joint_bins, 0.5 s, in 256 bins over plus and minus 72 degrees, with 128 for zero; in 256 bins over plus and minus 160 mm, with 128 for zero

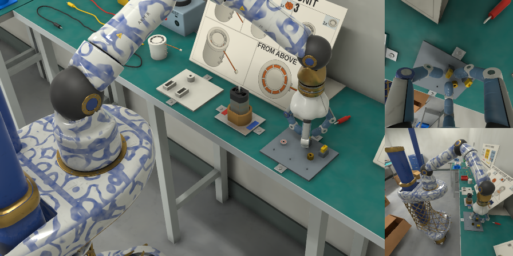R joints 2 57 -50 92 51 56 21, 481 -290 33, 0 0 -100, 0 -100 0, 24, tips 0 -20 133, 17 10 132, -17 10 132. Torso joints 519. Base. Camera -404 -877 1031, 49 55 -67, 71 -70 -7

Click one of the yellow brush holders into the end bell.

129 129 129 128 129 127 128 33 128 133 128 125 126 129 131 126 129 128 128 128 128
